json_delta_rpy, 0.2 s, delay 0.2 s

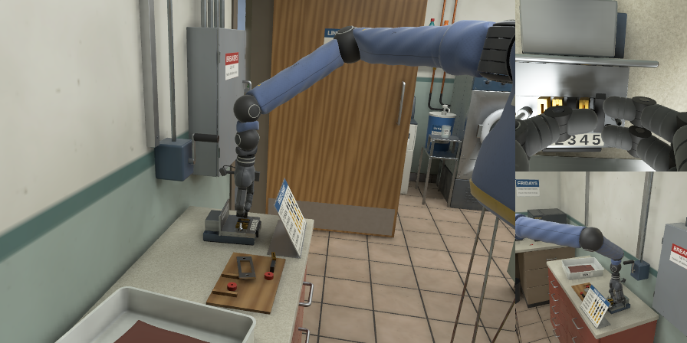R 695 -594 78, 4 -7 -100, -15 -99 7, 4, tips 0 -15 159, 15 11 161, -15 11 160. Camera 676 745 650, -2 -95 -30, -100 1 3

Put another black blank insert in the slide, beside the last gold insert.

{"arm": {"position": {"x": -2.8, "y": 0.5, "z": -4.0}, "rotation": {"roll": -0.4, "pitch": -0.8, "yaw": 0.5}, "grip": 0.00}}
